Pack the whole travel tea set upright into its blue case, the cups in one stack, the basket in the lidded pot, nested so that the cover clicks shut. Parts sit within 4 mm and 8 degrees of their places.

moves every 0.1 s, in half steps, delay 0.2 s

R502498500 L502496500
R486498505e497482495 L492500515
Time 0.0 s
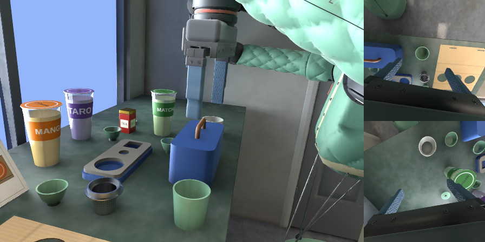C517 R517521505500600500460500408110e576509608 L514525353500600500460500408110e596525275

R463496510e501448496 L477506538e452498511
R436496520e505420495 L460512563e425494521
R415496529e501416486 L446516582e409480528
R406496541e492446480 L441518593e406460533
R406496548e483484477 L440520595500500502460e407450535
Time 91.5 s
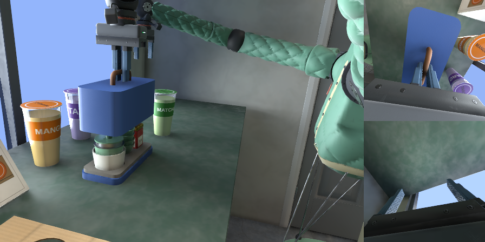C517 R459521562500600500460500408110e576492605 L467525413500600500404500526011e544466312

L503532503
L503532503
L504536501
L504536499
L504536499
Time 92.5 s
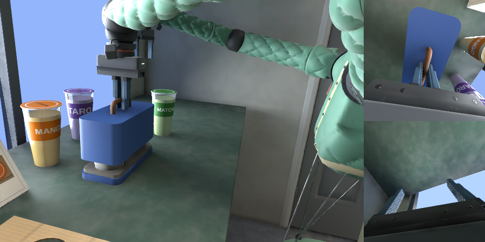C517 R459521562500600500460500408110e576492605 L466544414500600499404500527011e541470312

L504522501
L502516500
hold
L504500501
hold
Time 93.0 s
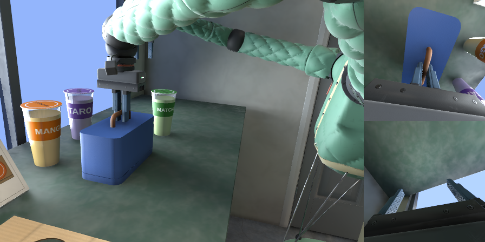C517 R459521562500600500460500408110e576492605 L466552414500600499404500527011e540473312

hold
L504508499
L504514499
L504522499
L502530500
L504528501
hold
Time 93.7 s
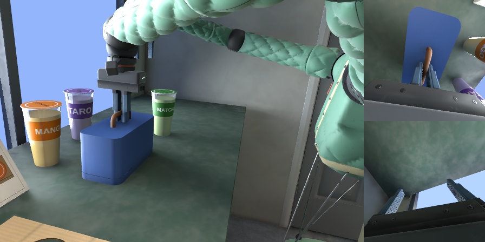C517 R460521562500600500460500408110e576492605 L466552414499600500404499527012e540473312

L504512499
L504498499
L504490499
L504484499
L504482499
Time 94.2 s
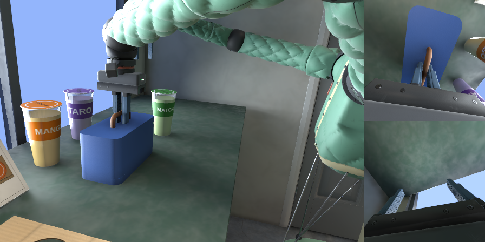C517 R459522562500600500460500408110e576492605 L466553414500600500404500527012e540473313

L504482501
hold
hold
hold
hold
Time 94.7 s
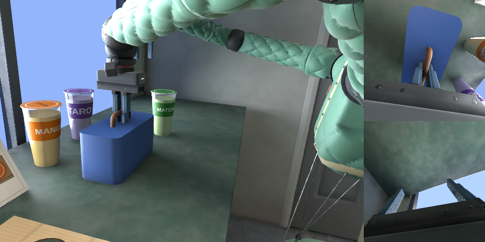C517 R459521562500600500460500408110e576492605 L466552414500600500404500527012e540473312

L502494500
L502500500498500500518
hold
L502494499
L502500499500500500500
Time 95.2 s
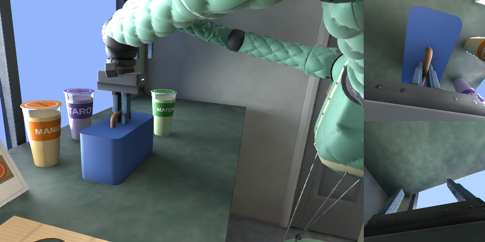C517 R460521562500600500460500408110e576492605 L466553414500600499404500527017e540473313

hold
hold
L504496501
hold
hold
L504478501500500500540
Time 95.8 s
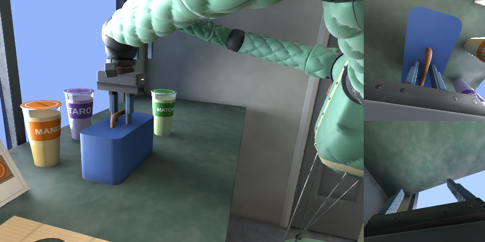C517 R459521562500600500460500408110e576492605 L466553414500600500404500527030e540473313

L504456501500500500540
L504426501500500502540
L504408501500500500540e502478509
L504404501500500500540e499476512
L502418500500500500522e499474514
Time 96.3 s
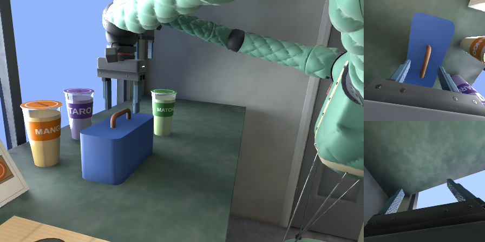C517 R459521562500600500460500408110e576492605 L467542414500600500404500527080e541470312

L502440500e494480517
L502460500
L502480500
hold
hold
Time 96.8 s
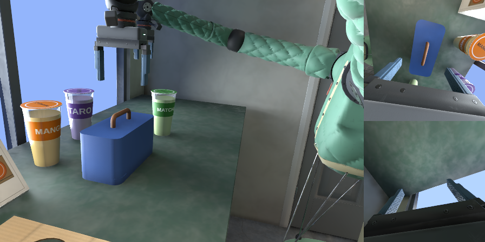C517 R459521562500600500460500408110e576492605 L467526414500600500404500527110e544466312

L504496501
hold
hold
hold
hold
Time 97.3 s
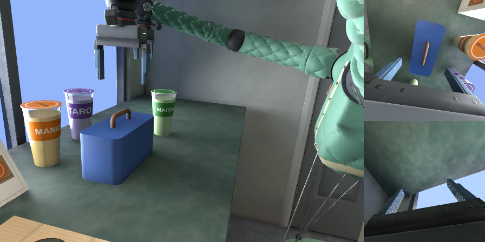C517 R459521562500600500460500408110e576492605 L467526414500600500404500527110e544466312

hold
hold
hold
hold
hold
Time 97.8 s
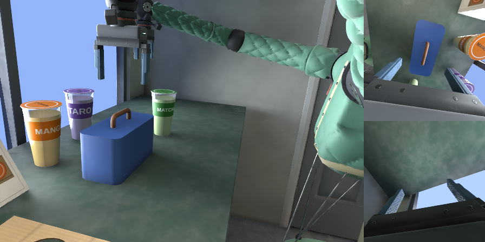C517 R459521562500600500460500408110e576492605 L467526414500600500404500527110e544466312

done
